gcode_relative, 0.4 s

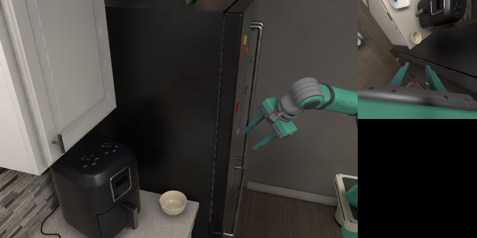R 317 346 467, 31 49 -82, 54 62 57, 56. Camera -597 334 1019, 84 26 -47, 29 -96 0

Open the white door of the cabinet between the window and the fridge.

G91 G1 X-59.3 Y75.4 Z20.0 A14.3 B5.0 C-7.1 S56.2
